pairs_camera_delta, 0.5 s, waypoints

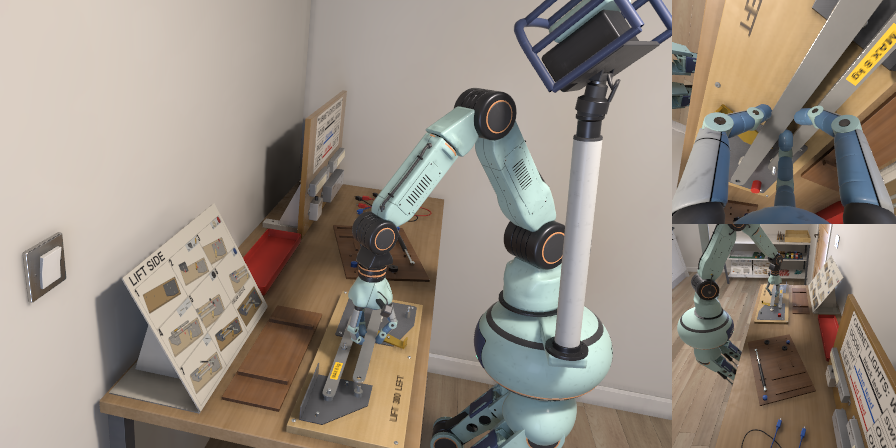R 70 251 1309, -4 93 37, -98 -11 17, 28, tips 0 -25 147, 16 12 144, -17 12 145. Base. Camera 784, 9 -92 -38

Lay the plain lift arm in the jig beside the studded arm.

position x=+2 y=+2 z=+2 rotation rx=-0.1 ry=+0.0 rz=-0.2 grip=-15 thumb thumb_x=+0 thumb_y=+8 thumb_z=-3 index index_x=-2 index_y=-4 index_z=-1 middle middle_x=+2 middle_y=-5 middle_z=-2 | base forward=+0 left=+0 turn_left=+0.0
